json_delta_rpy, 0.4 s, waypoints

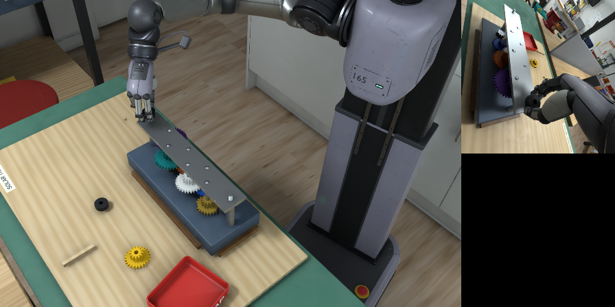R 412 -369 1018, 0 0 -100, 87 49 0, 22, tips 12 22 104, 20 56 105, 5 57 105, -9 36 47. Base. Camera 928 239 1730, -54 -40 -74, -60 80 1

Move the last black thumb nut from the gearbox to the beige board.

{"arm": {"position": {"x": 2.8, "y": -3.2, "z": 19.3}, "rotation": {"roll": -0.3, "pitch": -0.3, "yaw": -5.1}, "grip": 0.09, "thumb": {"thumb_x": 2.0, "thumb_y": 19.2, "thumb_z": -6.0}, "index": {"index_x": -1.7, "index_y": -10.2, "index_z": -3.0}, "middle": {"middle_x": -0.1, "middle_y": -10.6, "middle_z": -4.0}, "ring": {"ring_x": -0.5, "ring_y": 0.4, "ring_z": -0.5}}, "base": {"forward": 0.0, "left": -0.1, "turn_left": 0.0}}
